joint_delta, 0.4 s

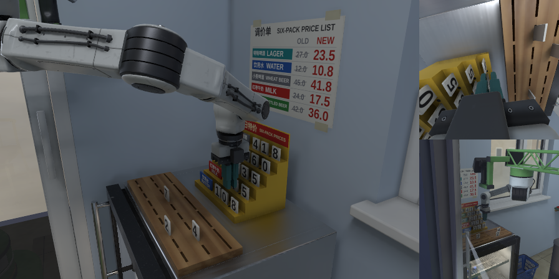R joints 47 87 -113 80 -88 66 -60, 848 -56 114, 1 1 -100, -100 -6 -1, 10. Torso joints 579. Base. Camera 490 -752 492, 37 88 -30, 92 -40 -1

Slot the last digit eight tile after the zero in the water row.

R562564508692491508617540 B500500500
